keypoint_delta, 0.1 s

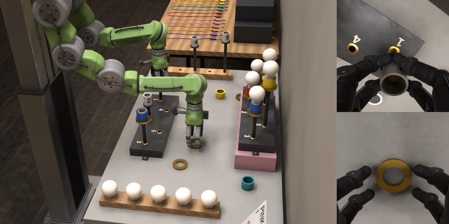R 63 1089 1427, 0 100 0, 18 0 98, 56, tips 18 -36 146, 18 36 146, -18 36 146, -18 -35 146. L -76 1001 1720, 0 100 0, -33 0 94, 0, tips 20 7 144, 18 -8 144, -18 -11 145, -18 13 146. Base. Camera 1121, -2 56 83, 100 4 0

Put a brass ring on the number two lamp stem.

R501508501498499492501499508t500496500i500504500m500504500r500496500 L500509501t499490495i500519490m500521489r500476489 B500500500
